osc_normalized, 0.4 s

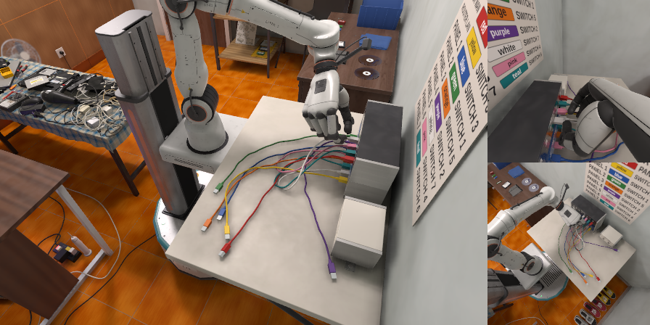R 574 -63 128, 52 -12 -84, -19 -98 2, 7, tips 25 46 155, 25 86 156, 9 62 105, -14 58 93, -30 56 84. Base. Camera 557 -735 698, -29 62 -73, 93 37 -5

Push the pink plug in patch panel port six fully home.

[-0.056, -0.141, -0.012, 0.119, 0.071, 0.136, 0.93, 0.000, 0.000, 0.000, 0.000, 0.000, 0.000, 0.000, 0.000, 0.000, 0.000, -0.008, 0.003, 0.000, 0.000, 0.000, -0.002, 0.000, 0.000]
